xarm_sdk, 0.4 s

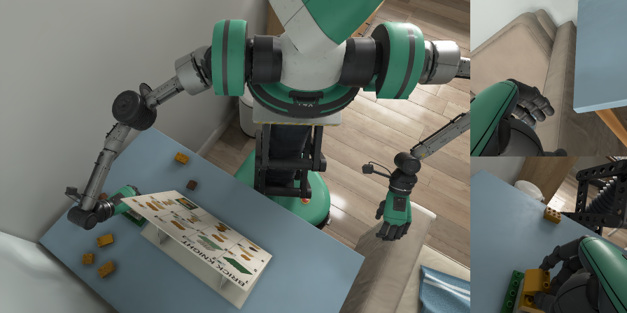R 306 -545 786, -14 -3 -99, -77 63 9, 8, tips 17 33 124, 26 72 127, 5 39 112, -10 43 56, -22 42 51. L 352 270 814, 17 -3 -99, -98 9 -17, 46, tips 15 -17 124, 21 -77 125, 4 -78 125, -12 -78 122, -27 -80 109. Base. Camera 630 -123 1782, -46 -7 -89, -7 100 -4
right.set_servo_cartesian([306.4, -544.8, 786.4, 174.9, -6.1, -128.9])
right.set_gripper_position(67)
right.move_thumb(16.9, 33.2, 123.8)
right.move_index(25.9, 72.2, 127.4)
right.move_middle(5.0, 39.3, 112.5)
right.move_ring(-10.0, 43.1, 55.9)
right.move_little(-21.6, 41.6, 50.8)
left.set_servo_cartesian([351.7, 270.0, 813.8, -170.4, -1.0, -95.1])
left.set_gripper_position(404)
left.move_thumb(14.9, -16.8, 124.2)
left.move_index(20.9, -77.2, 125.4)
left.move_middle(4.1, -77.5, 124.9)
left.move_ring(-12.4, -78.2, 121.7)
left.move_little(-27.5, -79.7, 109.3)
base.move(0.0, 0.0, 0.0)

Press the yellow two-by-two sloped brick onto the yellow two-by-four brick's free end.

right.set_servo_cartesian([305.8, -546.0, 781.1, 174.9, -6.2, -128.8])
right.set_gripper_position(4)
right.move_thumb(19.8, 59.6, 112.1)
right.move_index(20.9, 46.2, 119.4)
right.move_middle(6.0, 47.3, 120.5)
right.move_ring(-10.2, 43.4, 55.8)
right.move_little(-21.3, 41.6, 50.7)
left.set_servo_cartesian([352.5, 268.6, 814.1, -170.4, -0.9, -95.1])
left.set_gripper_position(406)
left.move_thumb(14.8, -16.5, 124.3)
left.move_index(20.9, -77.7, 125.1)
left.move_middle(4.1, -78.1, 125.2)
left.move_ring(-12.4, -78.3, 121.6)
left.move_little(-27.4, -79.7, 109.3)
base.move(0.0, 0.1, 0.0)
